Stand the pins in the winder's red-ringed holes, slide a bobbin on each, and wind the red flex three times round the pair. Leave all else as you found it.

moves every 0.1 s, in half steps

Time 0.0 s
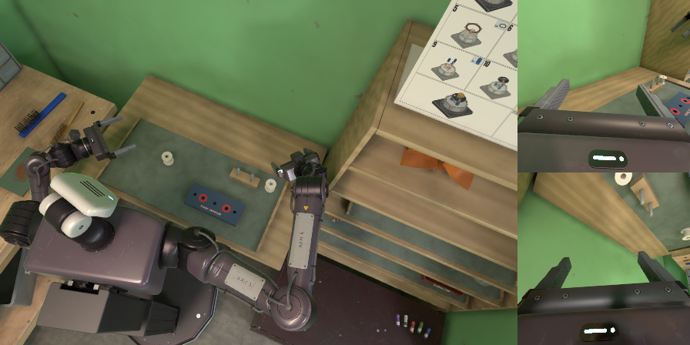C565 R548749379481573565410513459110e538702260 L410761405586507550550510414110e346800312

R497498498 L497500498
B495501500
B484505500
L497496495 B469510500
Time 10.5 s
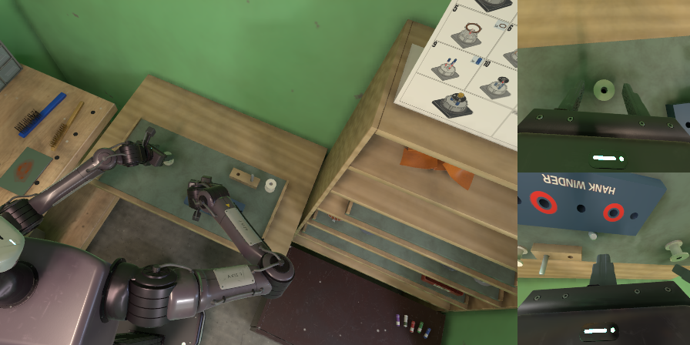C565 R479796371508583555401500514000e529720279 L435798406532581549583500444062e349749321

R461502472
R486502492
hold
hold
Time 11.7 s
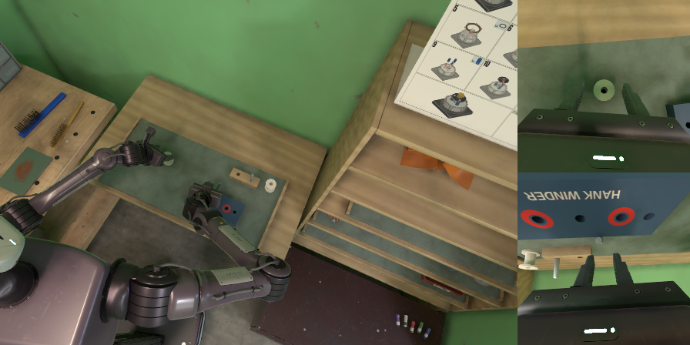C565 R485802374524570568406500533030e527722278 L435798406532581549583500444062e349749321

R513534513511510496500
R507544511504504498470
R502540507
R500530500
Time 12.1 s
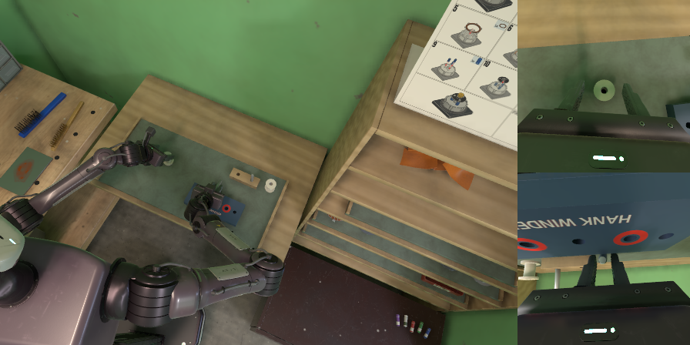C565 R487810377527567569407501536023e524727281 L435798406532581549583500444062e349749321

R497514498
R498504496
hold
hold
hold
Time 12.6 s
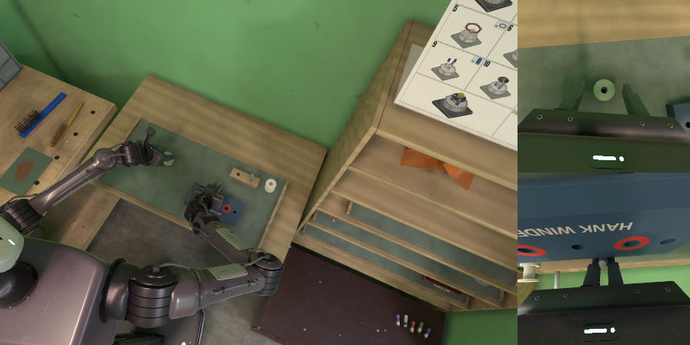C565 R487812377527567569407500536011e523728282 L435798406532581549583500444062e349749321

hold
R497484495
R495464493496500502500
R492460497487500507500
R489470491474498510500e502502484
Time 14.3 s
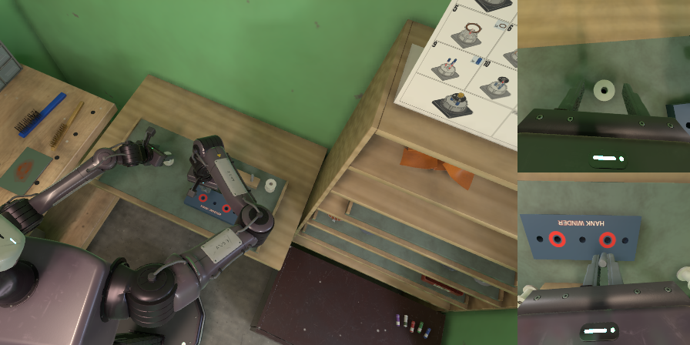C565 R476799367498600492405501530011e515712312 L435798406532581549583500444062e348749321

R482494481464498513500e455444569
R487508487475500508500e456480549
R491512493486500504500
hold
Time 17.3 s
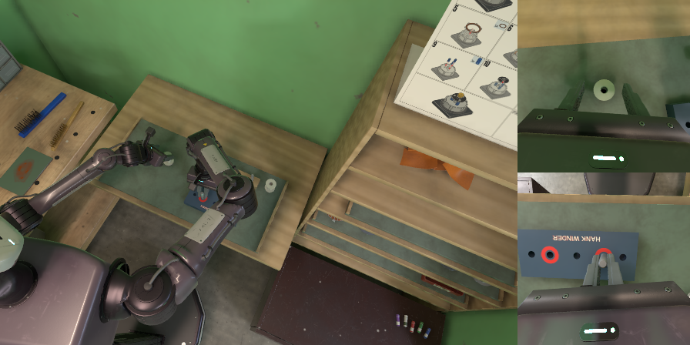C565 R474806364492596472404500529011e505702325 L435798405532581549583500444062e349749321

hold
R498498496
hold
hold
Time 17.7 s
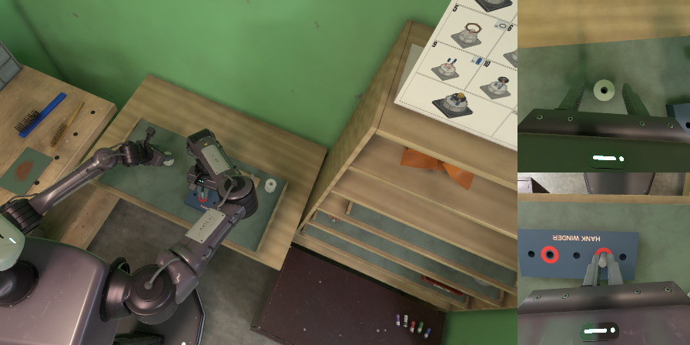C565 R474806364491596472404500529011e505702324 L435798406532581549583500444062e348750321

R498498496500500500517
hold
hold
hold
hold
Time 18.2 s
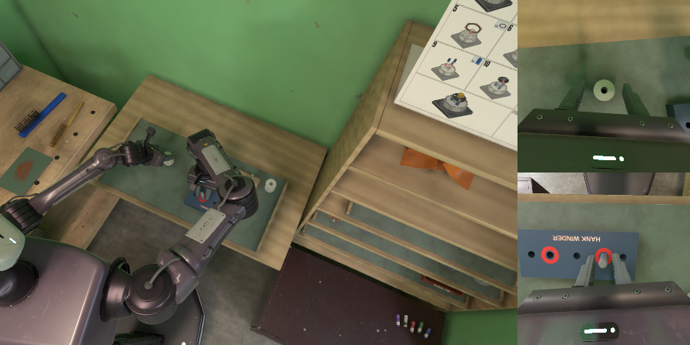C565 R474806364491596472404500529028e505702324 L435798406532581549583500444062e348750321

hold
R498490499
R499470502e497474508
R505452504503500500508e505458507
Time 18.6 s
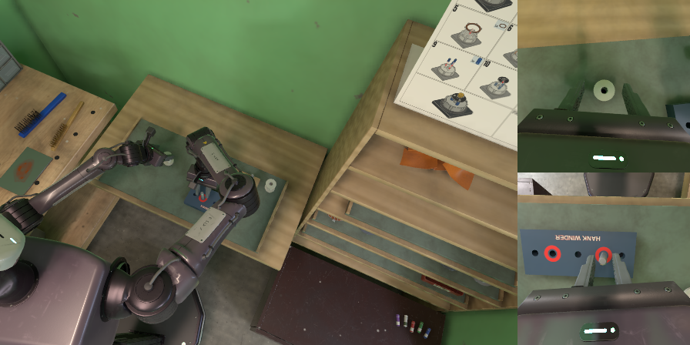C565 R474802364491596472404500529028e506700325 L435798406532581549583500444062e348750321

R519454508511502496500e521460493
R537464514519504492500
R560464525530506488500
R576462533538506484500
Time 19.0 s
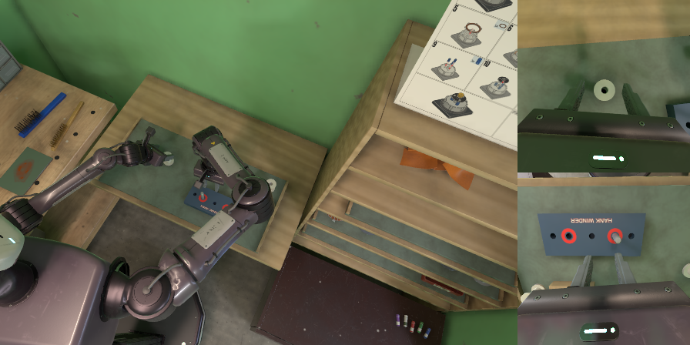C565 R482795368496599486405501532036e514691319 L435798406532581549583500444062e348750321

R584472536542506482500
R585484537544508484500
R588498537545508482500
R588506537546508481500
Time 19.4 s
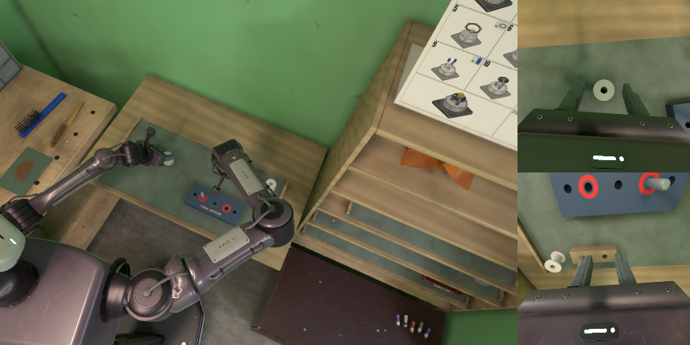C565 R504791378511597523408502538036e526689305 L435798406532581549583500444062e348750321

R587512536545508482500
R579510532541508484500e521512458
R564508523533506488500e514508470
R542504515523504490500e506504487
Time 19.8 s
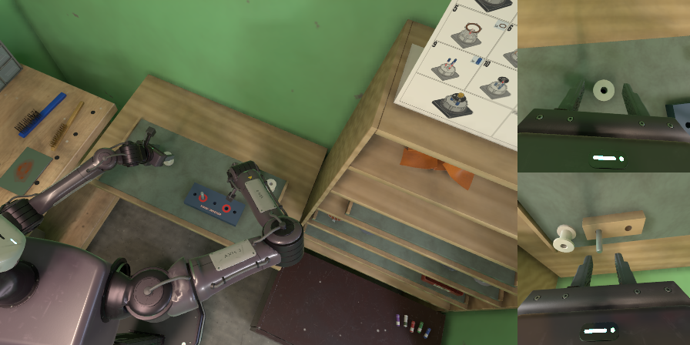C565 R520794384523586547410500544036e531691294 L435798406532581549583500444062e348749321

R518500507e501508496
R502498501504500498500e498504503
hold
hold
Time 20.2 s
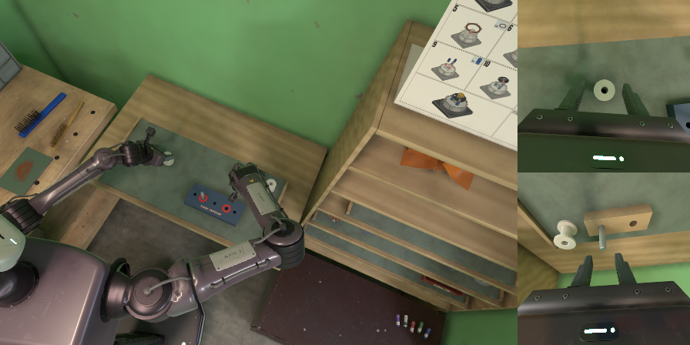C565 R521794385524584549410500544036e532692293 L435798406532581549583500444062e348750321

R500516503
R501538508
R503550510
R501550511500500500464
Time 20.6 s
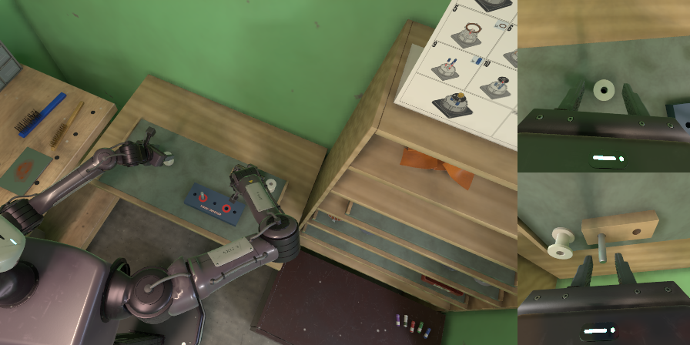C565 R522802387524584549410500544036e530695297 L435798406532581549583500444062e348750321

R501542506
R500530500
R498514496
hold
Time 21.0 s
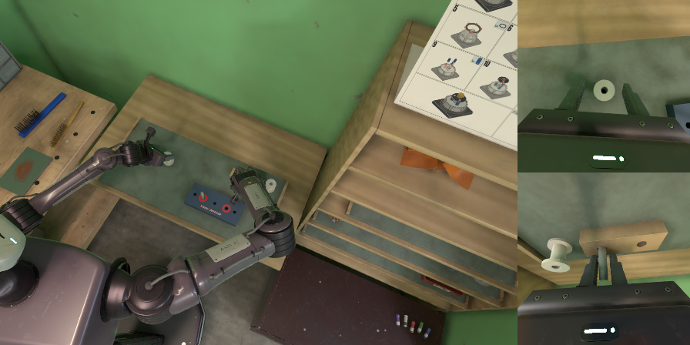C565 R522808388524584549410500544019e528698300 L435798406532581549583500444062e348750321

hold
hold
hold
hold
R498474499
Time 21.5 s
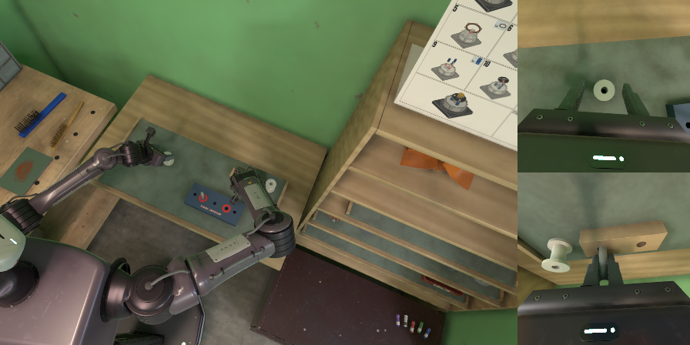C565 R522808387524584549410500544011e528698300 L435798406532581549583500444062e348750321

R498450499
R494440495
R487442484500498500500
R467460461501496498500
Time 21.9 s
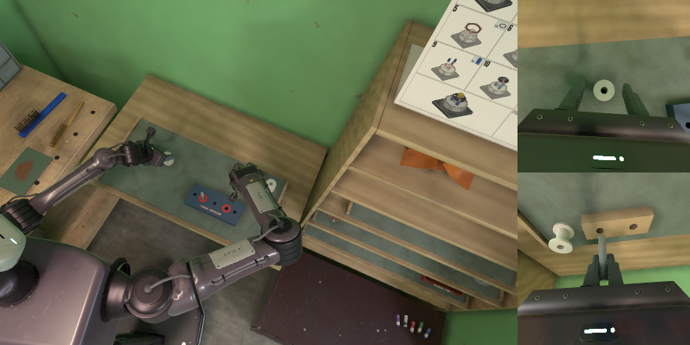C565 R520796386523583550410500543011e531694295 L435798406532581549583500444062e348750321

R446482434501494498500e512488469
R432496415500494500500
R429496413500494500500
R430500411498492499500
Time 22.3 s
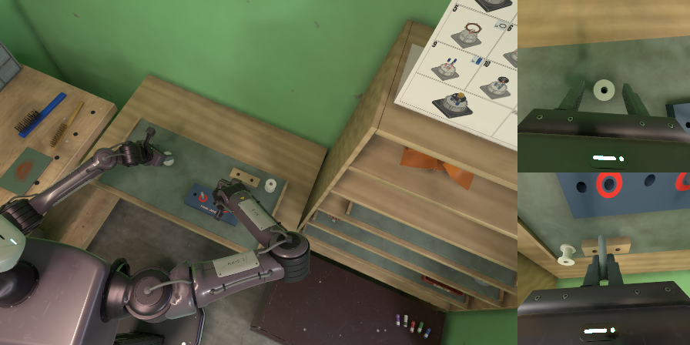C565 R506795368521583551408500539011e534692286 L435798406532581549583500444062e348750321

R436502420500492500500
R454514445
R475526470500498500500e499516502
R489520488e499516502
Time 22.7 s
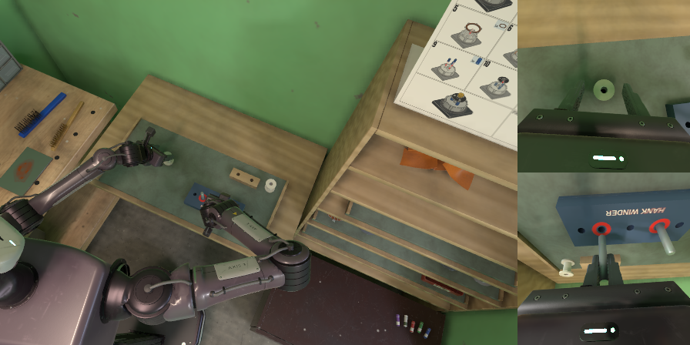C565 R498799357520583551407500536011e535694282 L435798406532581549583500444062e349750321

Re500504503
hold
hold
hold
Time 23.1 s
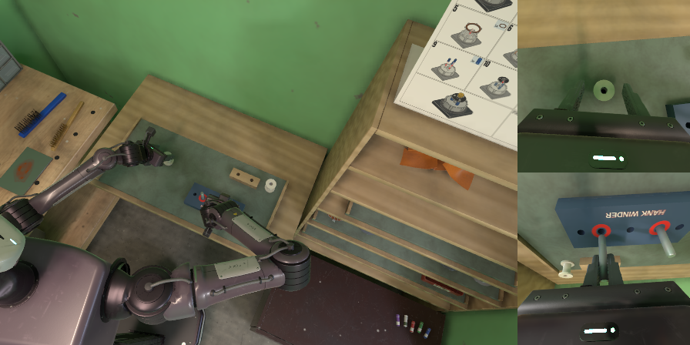C565 R498799357520583551407500536011e535695282 L435798406532581549583500444062e349749321

R498502496
R499504494
R498506496
R500508497
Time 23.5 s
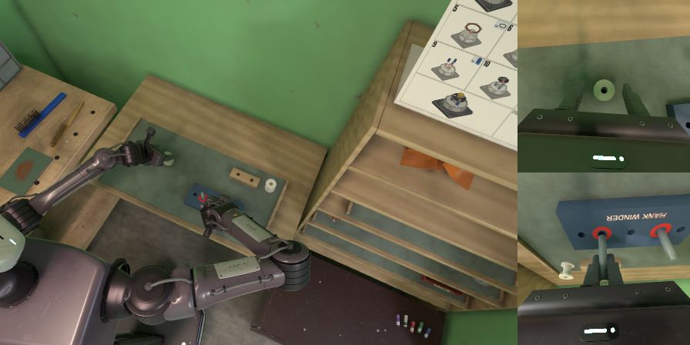C565 R498800357520583551407500536011e535695282 L435798406532581549583500444062e348749321

R498510499
R498510499
R497508498
R497508498
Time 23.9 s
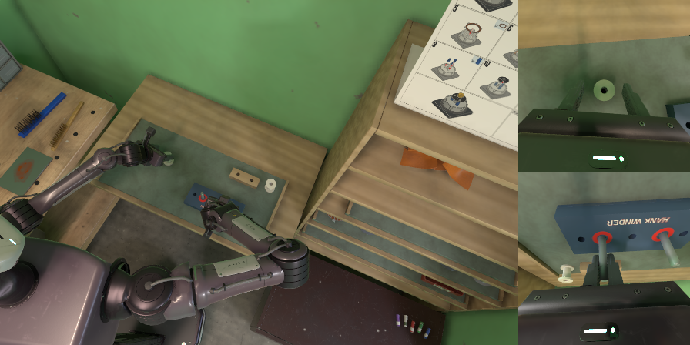C565 R498803357520583551407500536011e535696283 L435798406532581549583500444062e349749321

R497510498
R498510496
R500510497
R498508496
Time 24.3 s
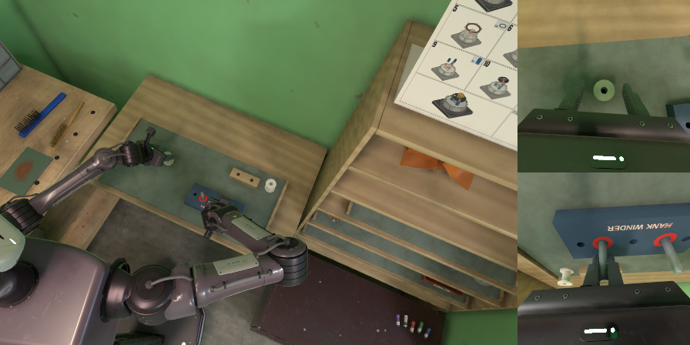C565 R498806357520583552407500536011e534697284 L435798406532581549583500444062e349749321

R497508498
R497508498
R497504498
R498502496
hold
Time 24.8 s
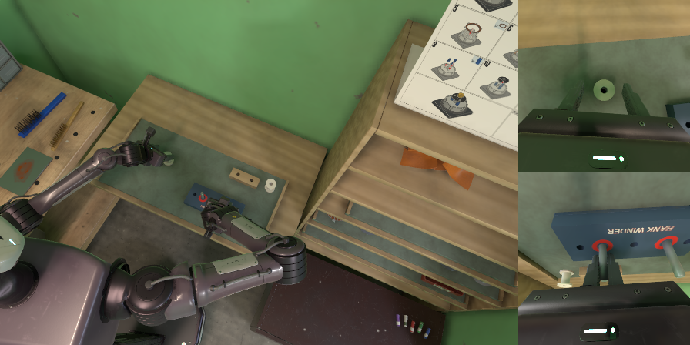C565 R498807357520583552407500536011e534698285 L435798406532581549583500444062e349749321

hold
R498498499
hold
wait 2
R498498499501500498519
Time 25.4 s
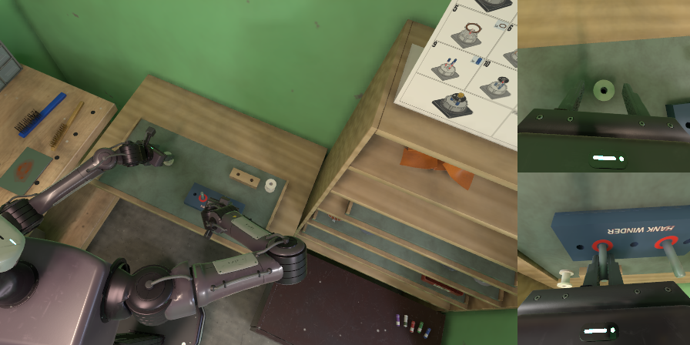C565 R498807357520583551407500536011e534698285 L435798406532581549583500444062e349749321

hold
hold
hold
hold
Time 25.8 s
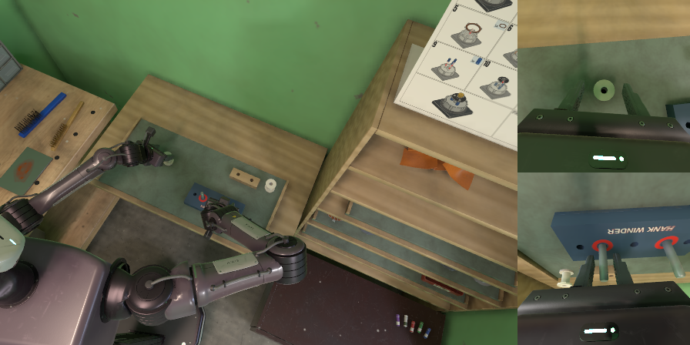C565 R498807357520583552407501536030e534698285 L435798406532581549583500444062e349749321

hold
R497490498500500500526
R498468496
R507450501500502500500
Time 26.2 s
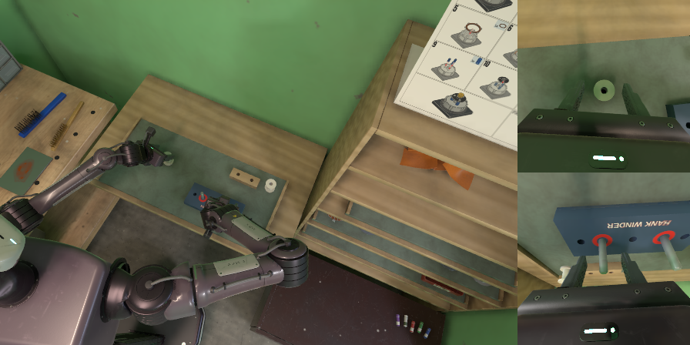C565 R498803357520583552407500536056e535697284 L435798406532581549583500444062e348749321

R526444513500504500500
R547454525500508500500
R574478539500512500500
R589502548500514500500
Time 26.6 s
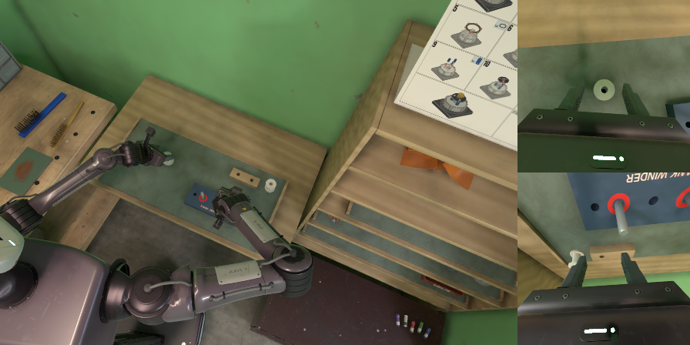C565 R511796364523583550409500542056e536693279 L435798405532581549583500444062e349749321

R594510552500514500500
R593508551501514498500e493500531
R593506546501516498500e490498538
R583504543501514498500e490504535
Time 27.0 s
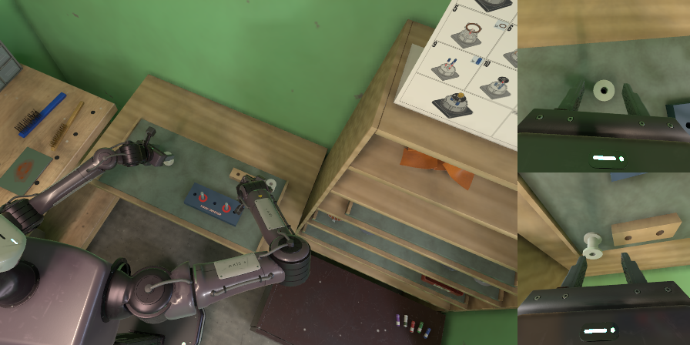C565 R530798374528583548414500551056e535693284 L435799406532581549583500444062e348750321

R562504531500510500500
R539502518500506500500
R518500507501504498500
R503498500
